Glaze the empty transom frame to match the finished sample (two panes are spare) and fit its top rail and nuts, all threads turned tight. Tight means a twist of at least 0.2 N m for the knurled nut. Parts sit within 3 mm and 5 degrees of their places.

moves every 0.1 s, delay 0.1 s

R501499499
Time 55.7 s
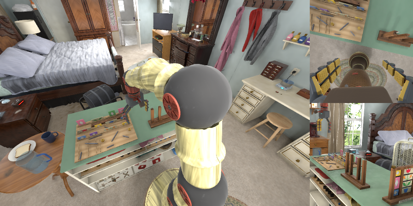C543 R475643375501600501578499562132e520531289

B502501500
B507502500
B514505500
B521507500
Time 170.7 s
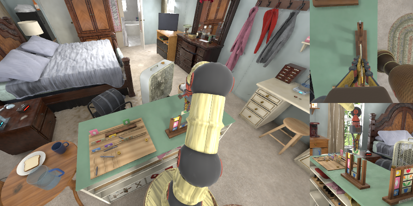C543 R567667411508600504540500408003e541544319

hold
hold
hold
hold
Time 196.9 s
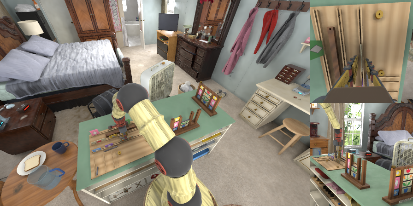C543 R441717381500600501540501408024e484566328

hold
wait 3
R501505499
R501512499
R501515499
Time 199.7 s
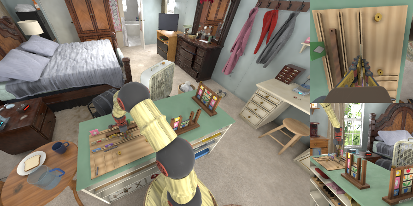C543 R444712381500600502540501408003e487563326

R539468510
R545472510
R549474511500500498500
R550475512
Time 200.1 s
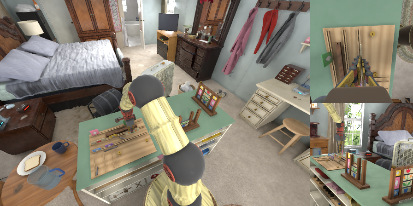C543 R459699385500600501540501408003e499554321

R550475512500500498500
R550475511500500498500
R551475511
R550475512501500498500
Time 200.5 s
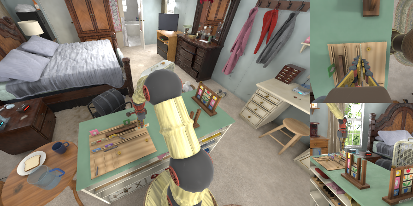C543 R479689390501600501540501408003e510548317

R550475512
R550476511500500497500
R550475512
R550475512
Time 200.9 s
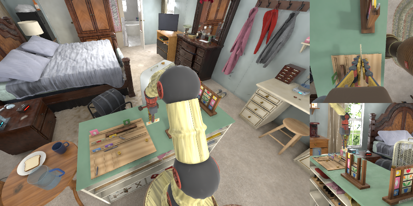C543 R500678395503600502540501408003e519543313

R550475512501500498500
R550475511
R549475511
R550477512500500498500
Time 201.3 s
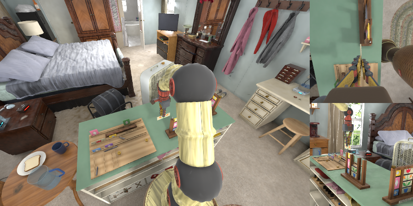C543 R521668400504600503540501408003e526541310

R551479512500500497500
R551485512
R550493512501500498500
R548503511
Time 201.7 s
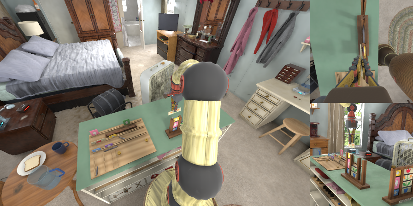C543 R543660405506600503540500408003e533540311

R545509510501500498500
R537514508
R528515506
R518512504
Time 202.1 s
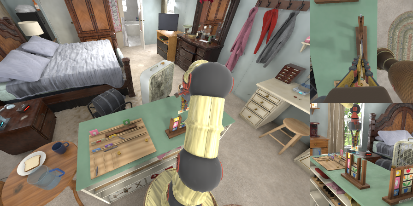C543 R561664409507600503540500408003e539543317

R510507502
R504503499501500499500
hold
hold
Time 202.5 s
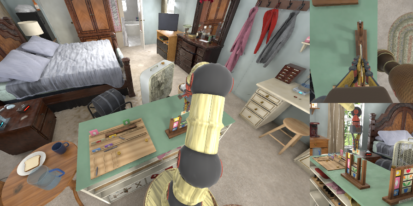C543 R567668411508600503540500408003e541545320

hold
hold
R500499498
R499499497
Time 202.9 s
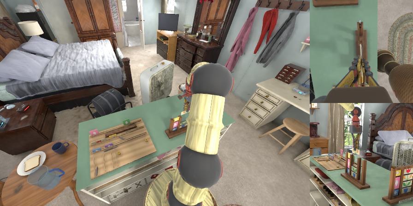C543 R567668411508600504540500408003e541545320

hold
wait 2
R500498499
hold
hold
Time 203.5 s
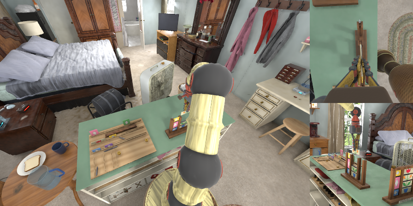C543 R567668411508600504540500408003e541545320

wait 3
R500498498
hold
hold
R500503498
R500507498
R500509498
R500506499
